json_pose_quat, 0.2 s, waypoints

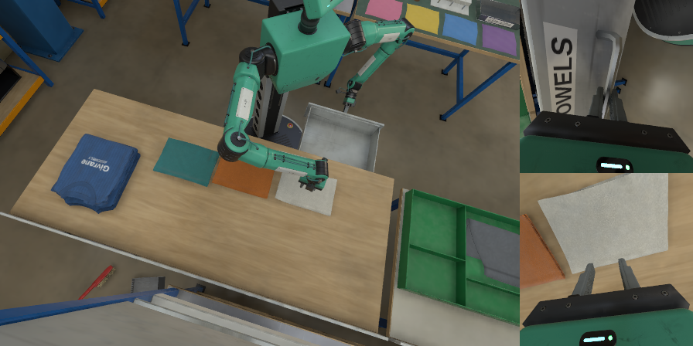R 583 -161 936, 0 0 -100, 71 70 0, 43. L 181 391 679, 60 -48 -63, -48 41 -77, 12. Base. Camera 833 -616 2123, -31 21 -93, 40 91 8
{"right": {"position": [0.583, -0.161, 0.936], "rotation": [0.002, 0.384, 0.923, 0.000], "gripper": 0.043}, "left": {"position": [0.181, 0.391, 0.679], "rotation": [0.188, -0.385, 0.817, -0.385], "gripper": 0.012}, "base": [0.000, 0.000, 0.000]}

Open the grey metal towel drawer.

{"right": {"position": [0.582, -0.161, 0.937]}, "left": {"position": [0.173, 0.395, 0.677], "rotation": [0.185, -0.388, 0.818, -0.383], "gripper": 0.000}}
